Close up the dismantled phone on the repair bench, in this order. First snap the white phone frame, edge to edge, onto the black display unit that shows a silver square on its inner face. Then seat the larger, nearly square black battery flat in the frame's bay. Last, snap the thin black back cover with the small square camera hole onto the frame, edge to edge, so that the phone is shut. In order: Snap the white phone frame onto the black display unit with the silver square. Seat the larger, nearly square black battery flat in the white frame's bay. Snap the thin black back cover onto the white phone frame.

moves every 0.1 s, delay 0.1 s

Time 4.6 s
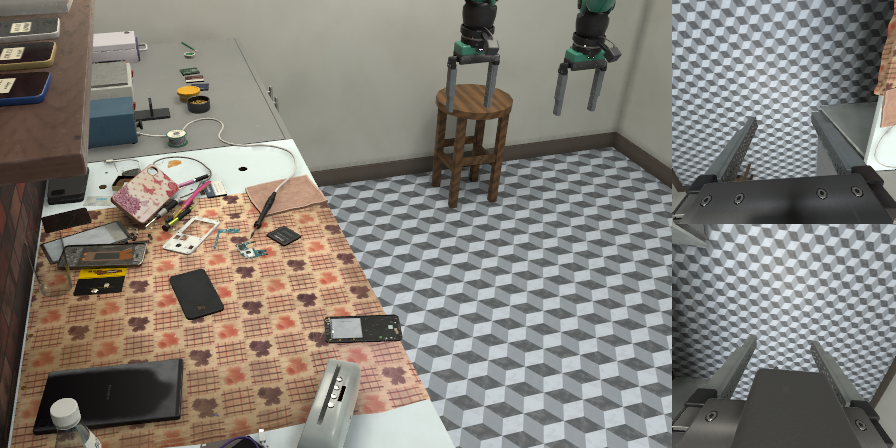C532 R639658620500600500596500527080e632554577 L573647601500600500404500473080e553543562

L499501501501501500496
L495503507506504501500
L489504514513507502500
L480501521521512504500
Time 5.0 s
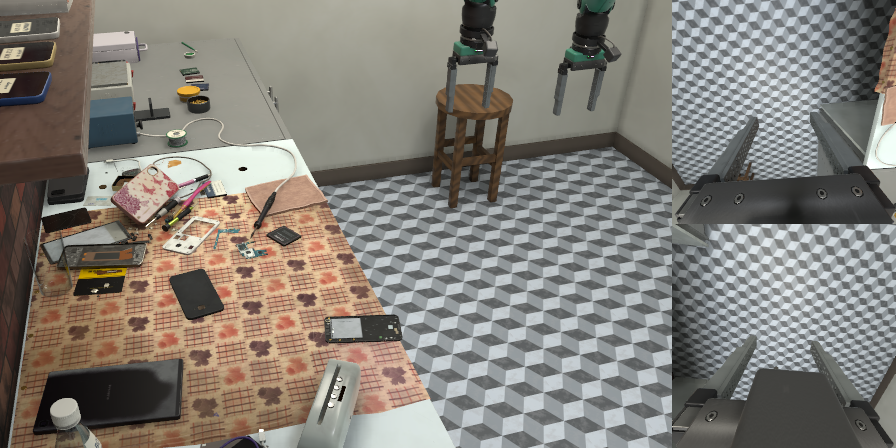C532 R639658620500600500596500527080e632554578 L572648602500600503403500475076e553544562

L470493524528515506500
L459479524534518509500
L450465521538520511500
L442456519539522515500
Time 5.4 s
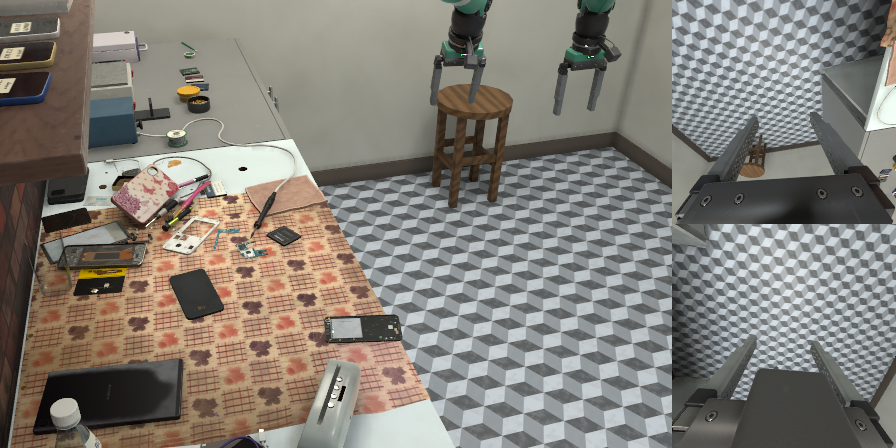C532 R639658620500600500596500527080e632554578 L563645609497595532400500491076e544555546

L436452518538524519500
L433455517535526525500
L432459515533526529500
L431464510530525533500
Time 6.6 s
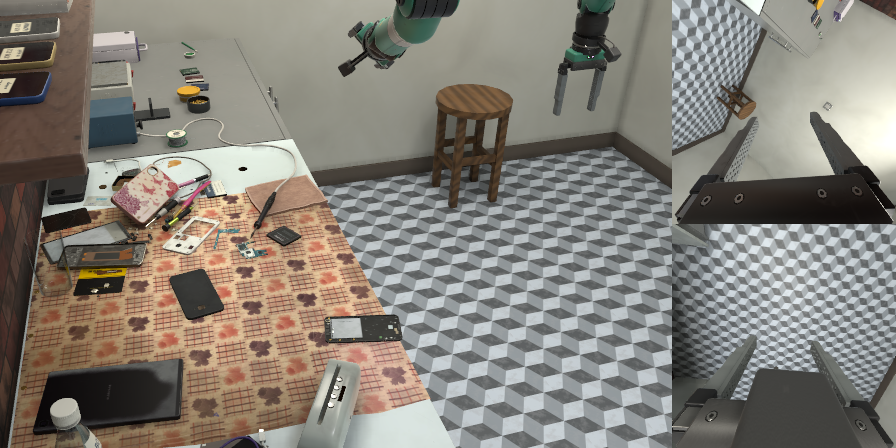C532 R639658620500600500596500527080e632554578 L515618617488536592435427520076e533560511

L451480492511504541500
L451480491509504546500
L453481490505504547500
L457482489502504548500
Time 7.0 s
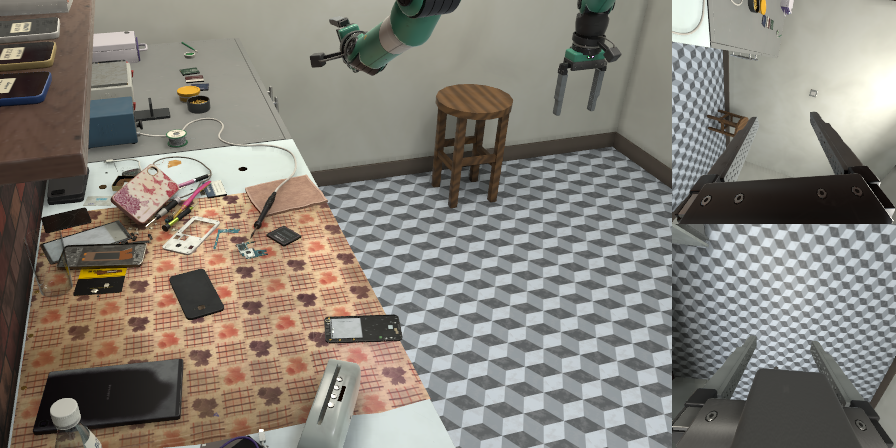C532 R639658620500600500596500527080e632554578 L500613615481518596473405513076e533561514

L459483488500504548500
L461484486498504548500
L462485484497504547500
L463485482495504547500
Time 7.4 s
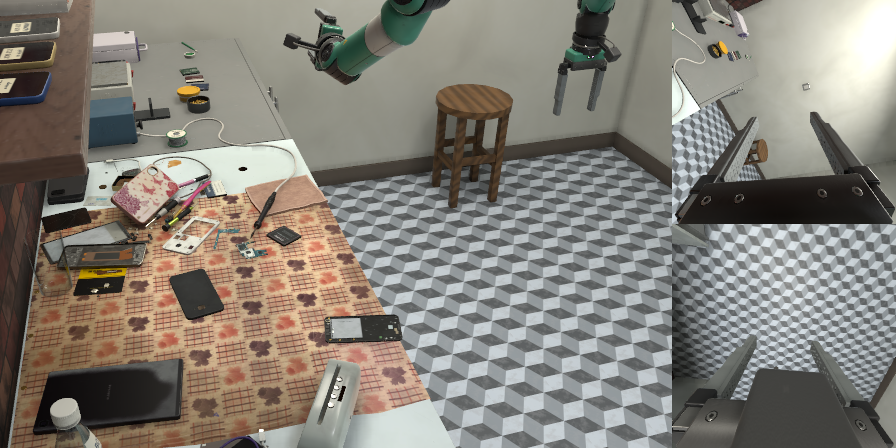C532 R639658620500600500596500527080e632554578 L487607611479506598525404512076e531561519

L464485479494505547500
L465485477492506547500
L466486475491508546500
L466486474489509546500
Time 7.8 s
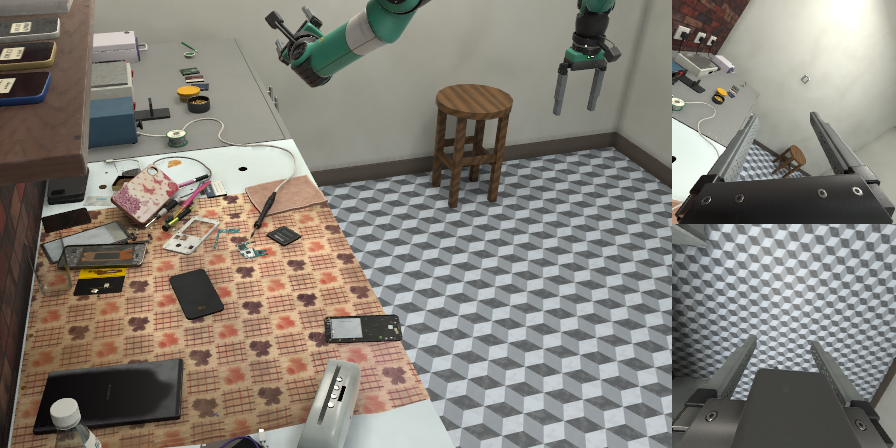C532 R639658620500600500596500527080e632554578 L476602605483502598570429514076e526561521

L466487472487511545500
L466487471485512544500
L465487469483514542500
L464488466481515540500
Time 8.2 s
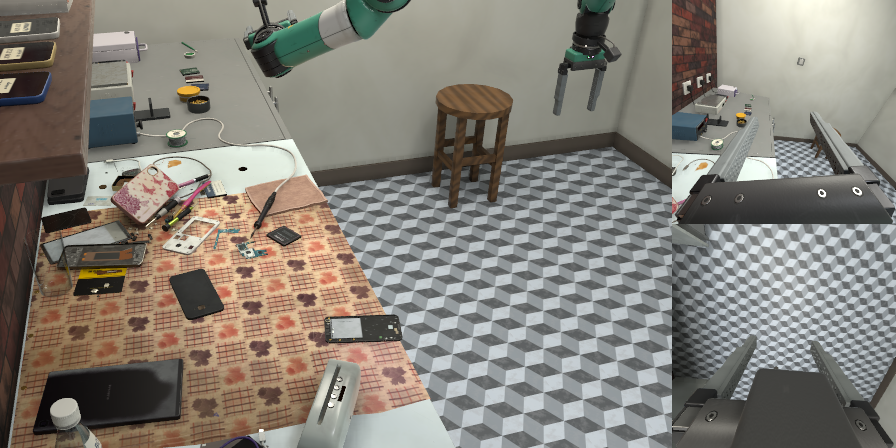C532 R639658620500600500596500527080e632554578 L465598596492509599596473510076e520560522

L462487463478516538500
L461486459475516537500
L461483454472516534500
L460480449468515531500
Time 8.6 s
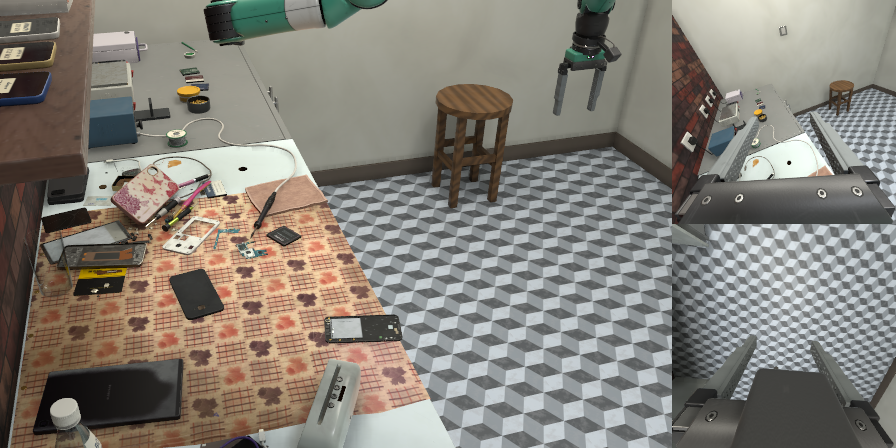C532 R639658620500600500596500527080e632554578 L454594585501530595599516494076e511558520

L461478445466512526500
L462477444466508521500
L467477446468503516500
L471478451472500512500
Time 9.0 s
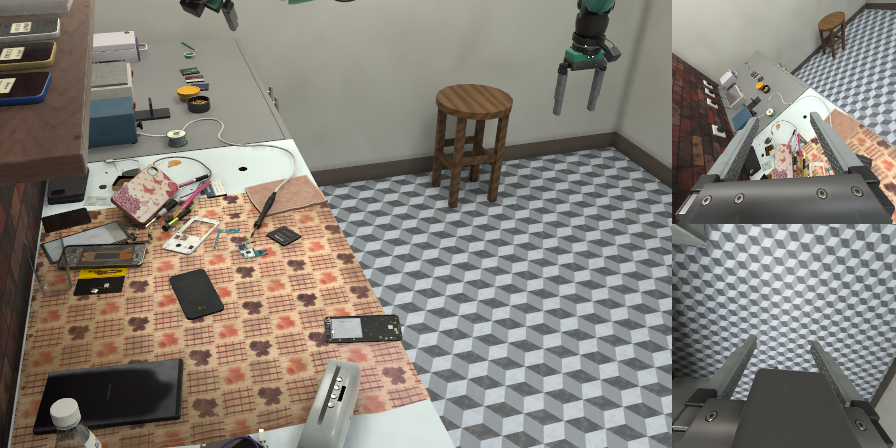C532 R639658620500600500596500527080e632554578 L441587568499562579588538472076e502555519

L476480459476497509500
L481483466481496506500
L487488477487496504500
L493493487
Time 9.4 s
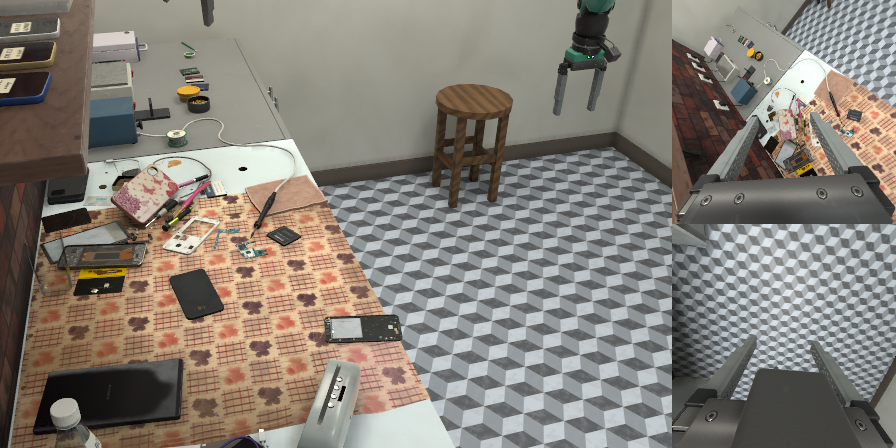C532 R639658620500600500596500527080e632554578 L433581555490579561585538464076e496552518

hold
hold
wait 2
R500501500 L500502500
R500504500e500504500 L500504500e500504500
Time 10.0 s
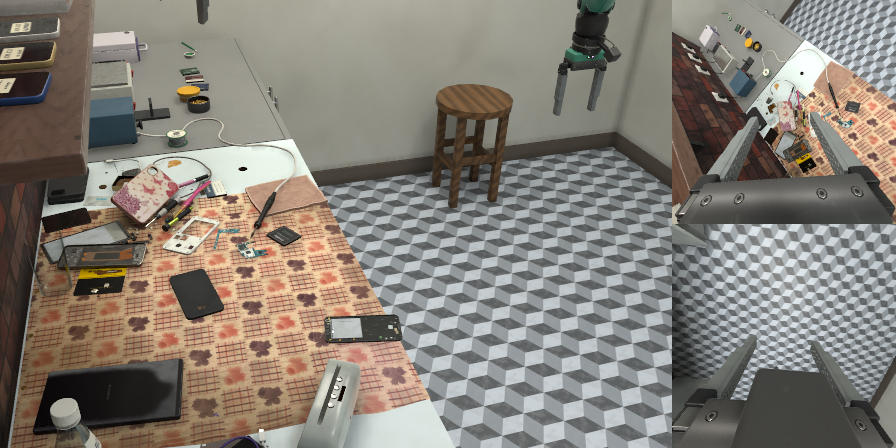C532 R639658620500600500596500527080e632554578 L432580553488581557585538464076e494551518

R500508500e500508500 L500508500e500508500
R500513500e500514499 L500512500e499513500
R500517500e500518499 L500517500e499517500
R500521500e500522499 L500521500e499521500
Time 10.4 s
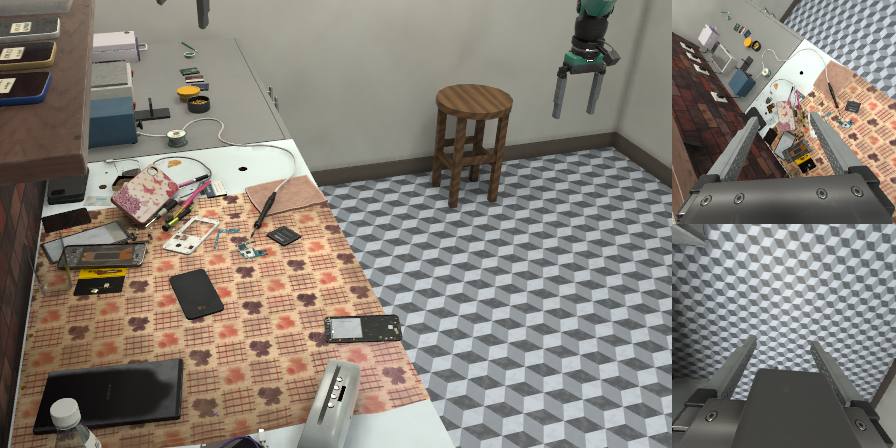C532 R639661620500600500596500527080e632555578 L432582553488581557585538464076e494553518

R500525500e500525500 L500525500e500525500
R500529500e501525504 L500529500e500528500
R500533500e502523510 L500533500e502529501
R500534501e502521514 L500534500e502529501
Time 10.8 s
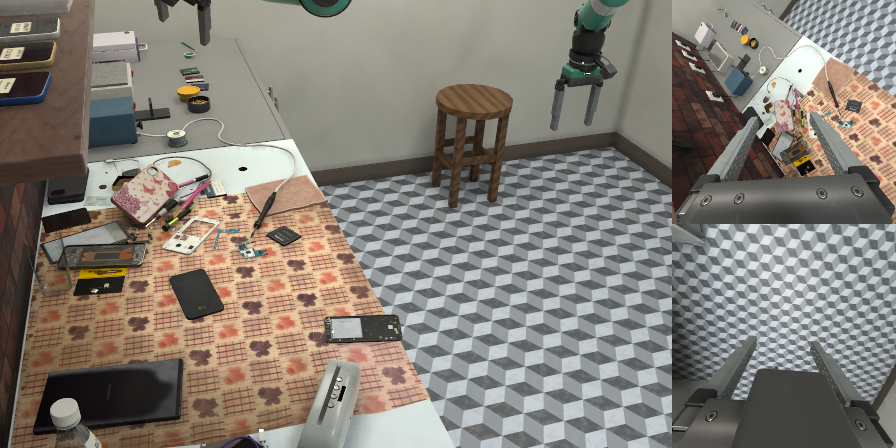C532 R639669620500600500596500527080e632563578 L432590553488581557585538464076e494560518

R500532500e501524508 L500532500e501529501
R500530500e501526505 L500530500e501529501
R500529500e500527502 L500529500e500528500
R500527500e500529498 L500527500e500528500
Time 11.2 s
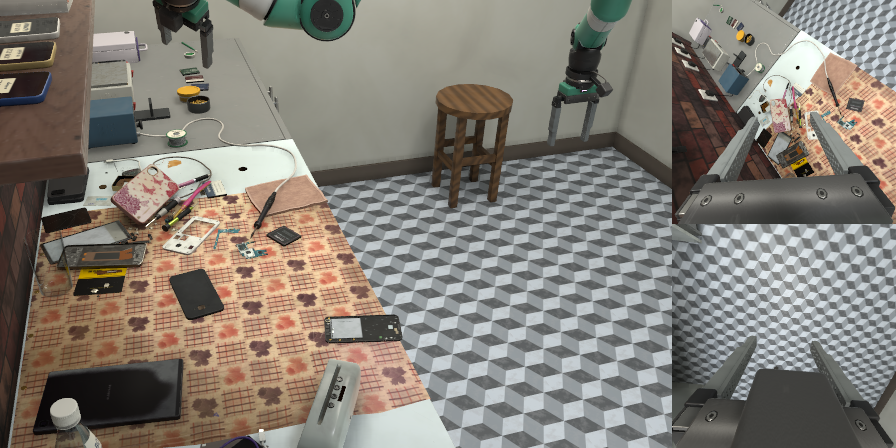C532 R639679620500600500596500527080e633570581 L432601553488581557585538464076e495570518

R500527500e500529499 L500527500e500528500
R500528500e500528501 L500528500e500528500
R500528500e500528500 L500528500e500528500
R500527501e500529498 L500527500e499528500
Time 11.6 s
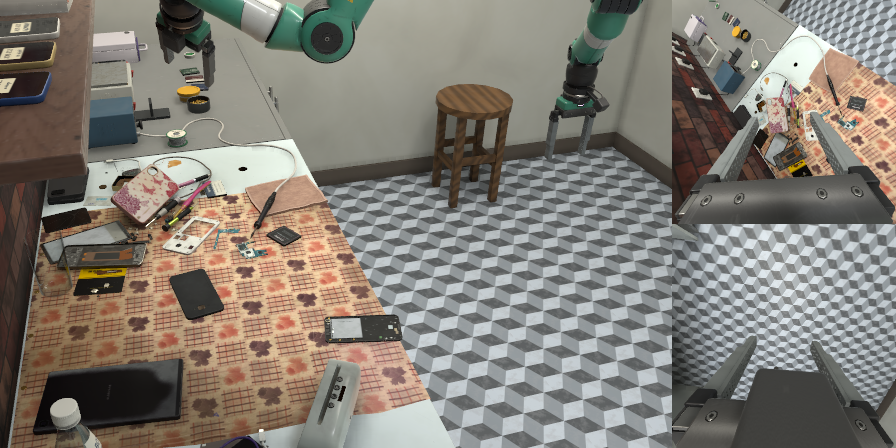C532 R639688620500600500596500527080e633579581 L432609553488581557585538464076e495578518

R500528500e500529500 L500528500e500528500
R500529499e500529499 L500528500e500528500
R500528500e500529499 L500528500e500528500
R500527500e500529498 L500527500e500528500
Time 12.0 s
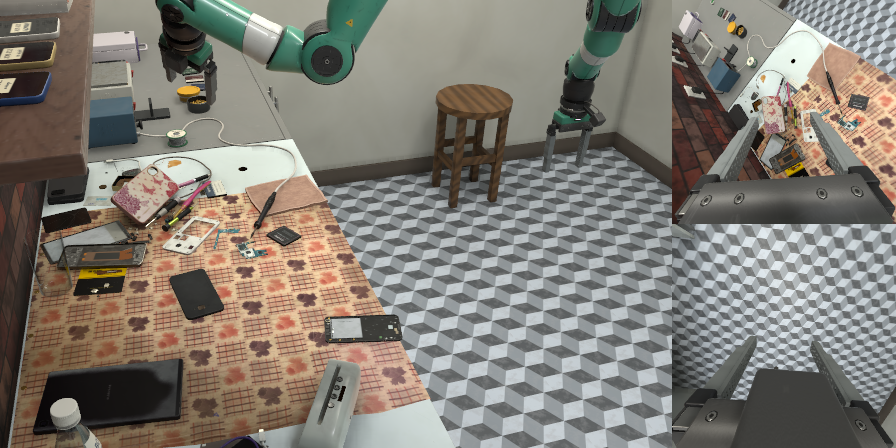C532 R639696620500600500596500527080e633588581 L432618553488581557585538464076e495587518

R500527500e500529498 L500527500e499528500
R500529500e500527503 L500529500e500528500
R500529500e500527503 L500529500e500528500
R500529500e500527503 L500529500e500528500
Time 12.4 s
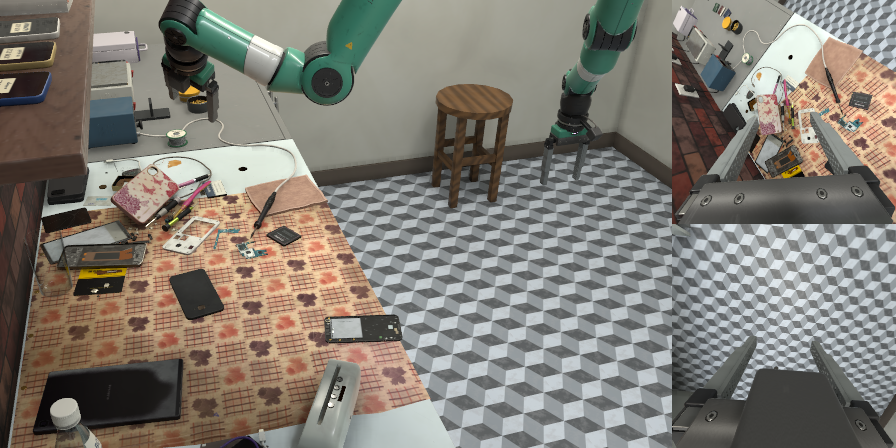C532 R639705620500600500596500527080e633597581 L432627553488581557585538464076e495596518

R500528500e500528500 L500528500e500528500
R500528500e500529499 L500527500e500528500
R500527500e500530497 L500527500e499528500
R500529500e500528501 L500528500e500528500
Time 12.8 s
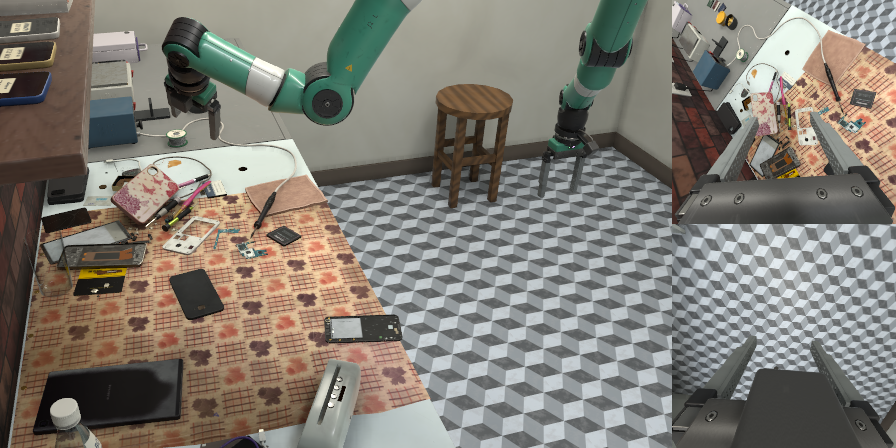C532 R639714620500600500596500527080e633605581 L432636553488581557585538464076e495605518

R500528500e500529500 L500528500e500528500
R500528501e500529499 L500528500e500528500
R500528500e500529499 L500528500e500529500
R500529500e500528501 L500529500e500529500
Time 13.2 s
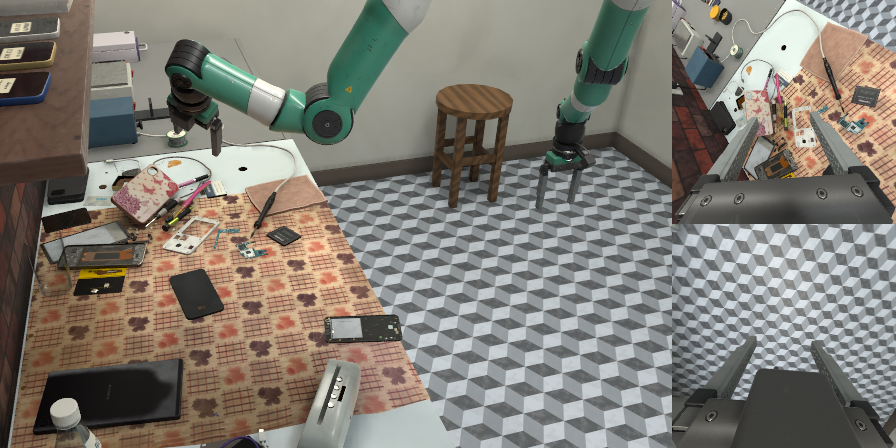C532 R639723620500600500596500527080e633614581 L432645553488581557585538464076e495614518

R500530500e500528502 L500529500e500529500
R500529501e500529501 L500530500e500529500
R500529500e500530499 L500529500e500529500
R500529500e500529500 L500529500e500529500
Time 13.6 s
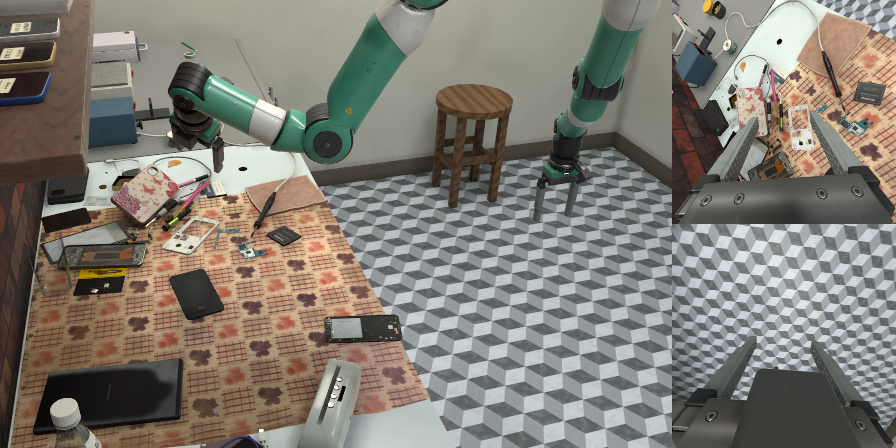C532 R639732620500600500596500527080e633623581 L432654553488581557585538464076e495623518

R500528499e500530497 L500528500e500529500
R500528500e500529498 L500528500e500528500
R500528500e500528500 L500528500e500528500
R500528500e500529499 L500528500e500528500
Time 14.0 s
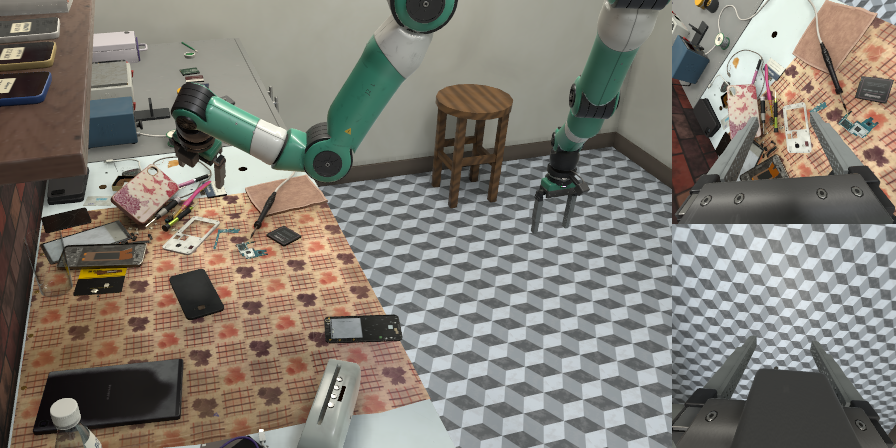C532 R639741620500600500596500527080e633632581 L432663553488581557585538464076e495632518

R500528501e500529499 L500528500e500528500
R500528500e500530498 L500528500e500529500
R500527500e499531496 L500527500e499528500
R500525500e499533491 L500524500e498528500
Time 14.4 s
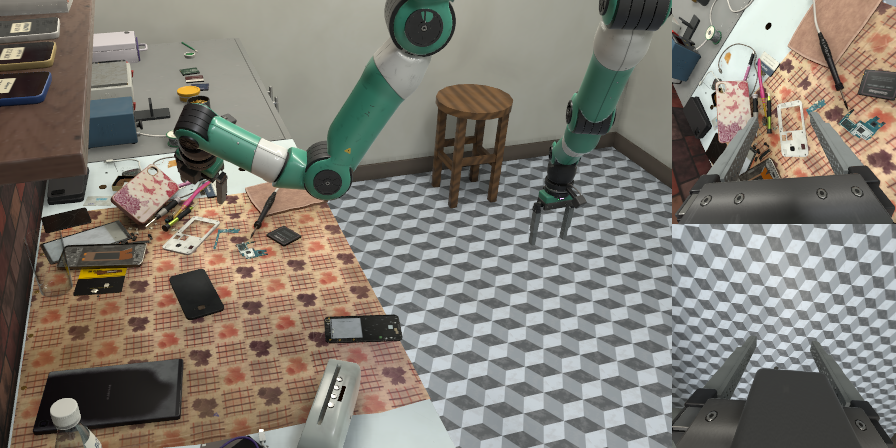C532 R639750620500600500596500527080e633641581 L432672553488581557585538464076e495641518

R500521500e498532489 L500520500e498525500
R500516500e499525491 L500516500e498520500
R500512500e499516495 L500512500e499513500
R500507500
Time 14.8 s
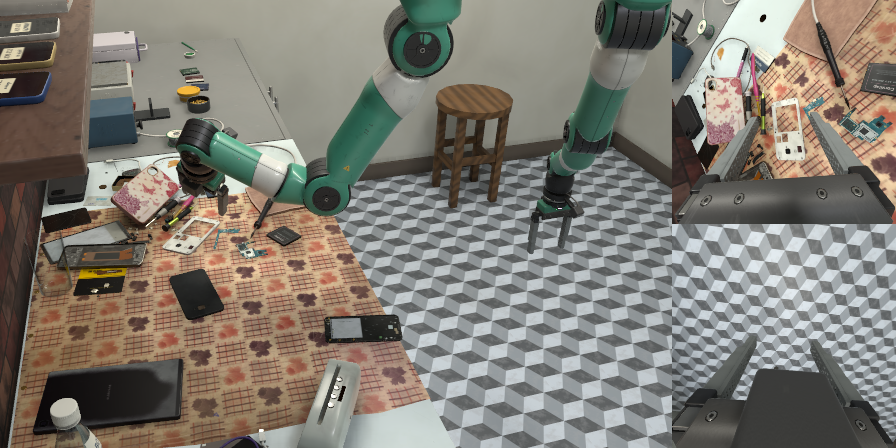C532 R639756620500600500596500527080e632651578 L432678553488581557585538464076e494649518

L500504500
hold
hold
L497505500499500496500
L495508499498500493500
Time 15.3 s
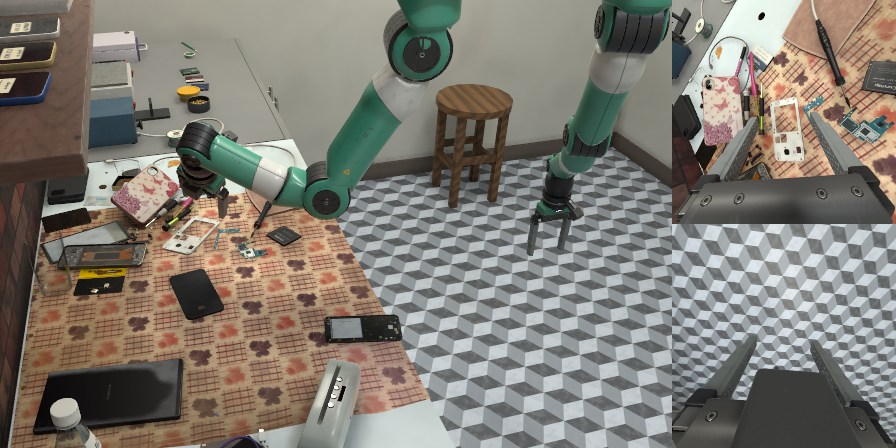C532 R639758620500600500596500527080e632653578 L432679553488581557585538464076e494651518

L491512499497499488500
L489515498497499485500
L487518498497499482500
L486519498497499481500
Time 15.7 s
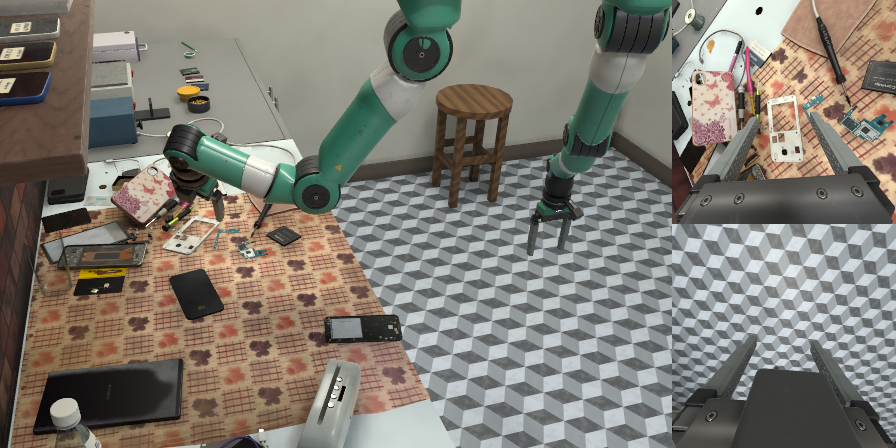C532 R639758620500600500596500527080e632653578 L430682553496583555589528463076e489647518

L487518498496499482500
L489516498496499484500
L491517498497499487500
L492518498498499491500
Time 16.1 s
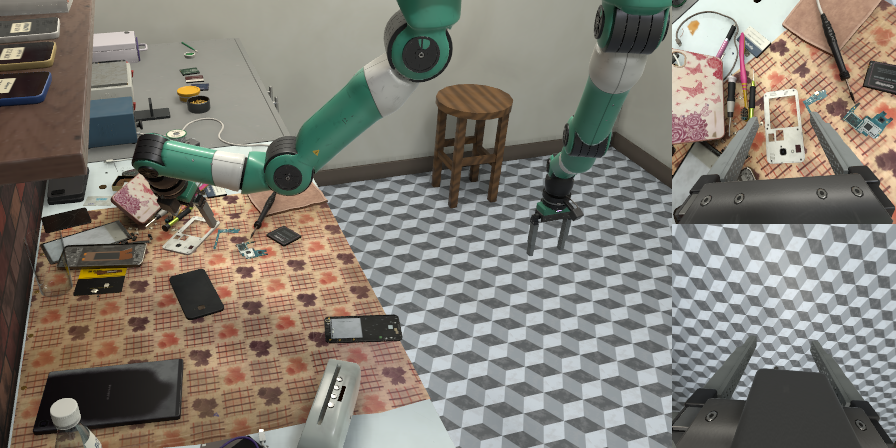C532 R639758620500600500596500527080e632653578 L426688552513584552593508463076e477637519

L494519499
L497518499
L499516500499500499500
L500512500
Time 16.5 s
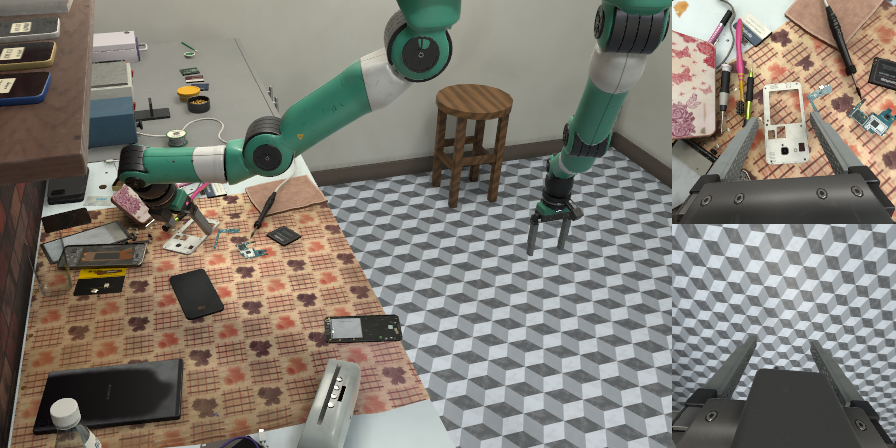C532 R639758620500600500596500527080e632653578 L423693552519584551593500464076e470629519

L499507500
hold
hold
L500501500500500500483
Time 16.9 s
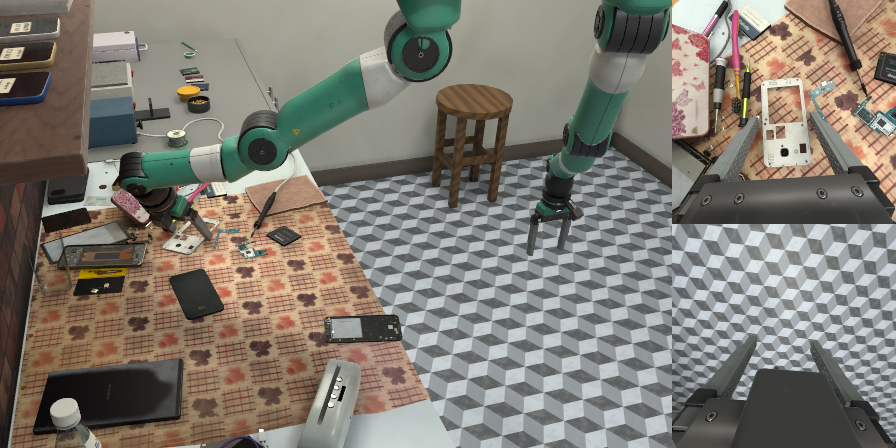C532 R639758620500600500596500527080e632653578 L424696552520584550593499464076e468627519

hold
hold
hold
hold
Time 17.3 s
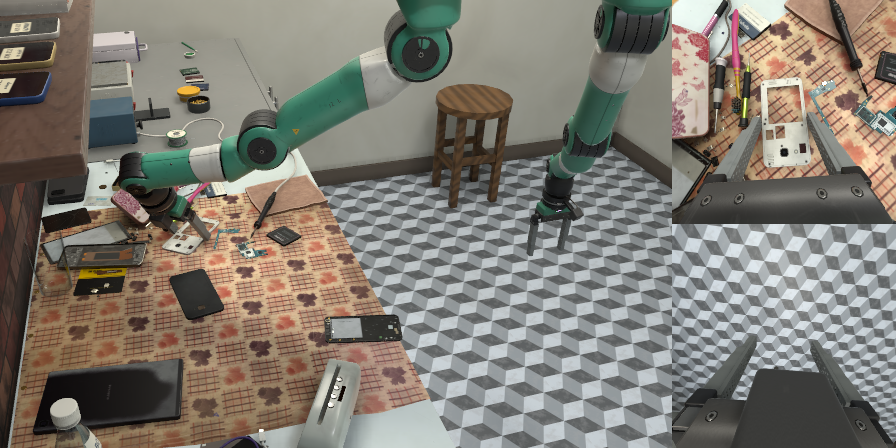C532 R639758620500600500596500527080e632653578 L423696552520584550593500464067e468626519

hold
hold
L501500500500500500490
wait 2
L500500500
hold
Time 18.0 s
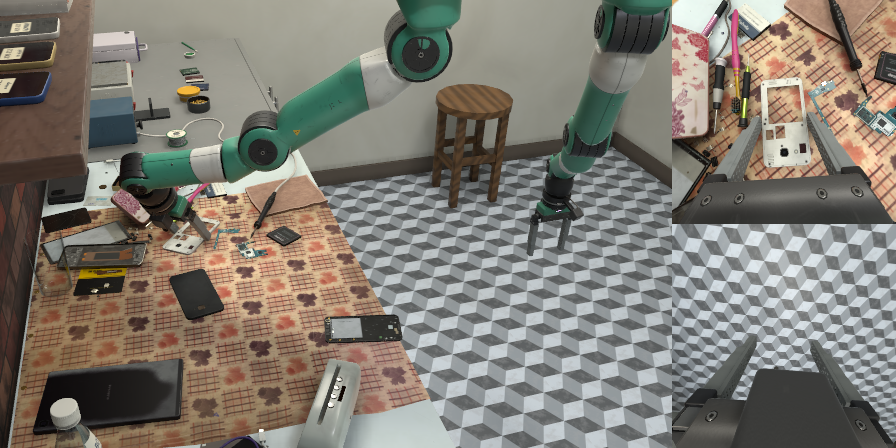C532 R639758620500600500596500527080e632653578 L424696552520584550593500464067e468627519

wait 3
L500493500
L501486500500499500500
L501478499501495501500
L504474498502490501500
